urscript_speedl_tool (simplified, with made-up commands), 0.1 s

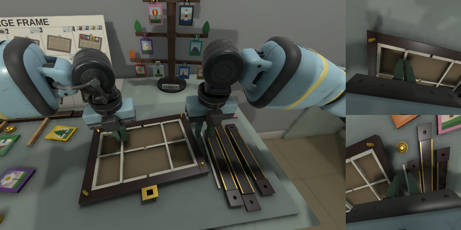R 89 321 256, -1 100 1, 99 1 13, 23. L -151 336 252, 0 100 1, 97 0 23, 5. Base. Camera 377, 0 70 71, 100 0 0

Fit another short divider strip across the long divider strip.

right: speedl(in_tool([0.000, 0.000, 0.000, 0.00, 0.00, 0.00]), a=5)
right: rq_move(202)
left: speedl(in_tool([0.011, -0.006, 0.032, 0.00, 0.00, 0.00]), a=5)
left: rq_move(255)
set_base([0.000, 0.000, 0.00])
